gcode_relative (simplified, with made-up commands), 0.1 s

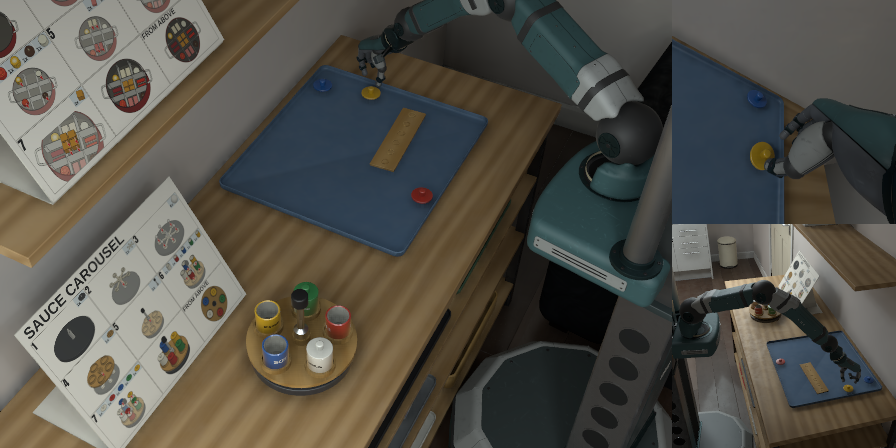R 750 -178 64, 0 0 -100, 96 -27 0, 24, tips 16 20 125, 15 73 126, 7 43 74. Base. Camera -294 1330 1473, 42 -55 -73, -79 -61 0

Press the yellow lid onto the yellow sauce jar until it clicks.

G91 G1 X0.0 Y0.0 Z0.0 A0.0 B0.0 C0.0 S24.0
